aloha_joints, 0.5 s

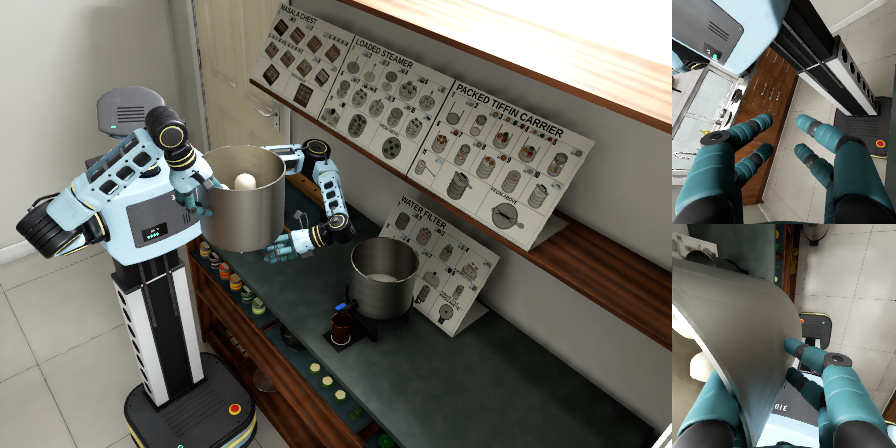R joints 128 19 -72 78 -51 107 -13, 364 -6 603, 0 27 -96, 1 -96 -27, 0, tips 18 -7 129, 19 7 131, -19 8 131, -19 -5 130. L joints 66 78 -78 110 -33 93 115, 296 209 294, -57 -71 -41, -25 63 -74, 23, tips 18 20 131, 19 -19 131, -19 -20 131, -19 20 131. Torso joints 815. Base. Camera 1236 -461 1317, -56 55 -62, 68 73 5
[1.159, 1.366, -1.356, 1.920, -0.582, 1.619, 2.013, 0.20, 0.018, 0.020, 0.131, 0.019, -0.019, 0.131, -0.019, -0.020, 0.131, -0.019, 0.020, 0.131, 2.242, 0.334, -1.260, 1.361, -0.890, 1.876, -0.234, 0.00, 0.018, -0.007, 0.129, 0.019, 0.007, 0.131, -0.019, 0.008, 0.131, -0.019, -0.005, 0.130, 0.815, 0.000, 0.000, 0.000]

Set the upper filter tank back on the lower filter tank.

[1.397, 1.553, -1.158, 2.284, -1.366, 1.565, 2.333, 0.21, 0.018, 0.020, 0.131, 0.019, -0.019, 0.131, -0.019, -0.021, 0.131, -0.019, 0.020, 0.131, 2.235, 0.355, -1.247, 1.372, -0.883, 1.853, -0.232, 0.00, 0.018, 0.018, 0.111, 0.020, -0.034, 0.096, -0.019, -0.033, 0.097, -0.019, 0.033, 0.097, 0.815, 0.000, 0.000, 0.000]
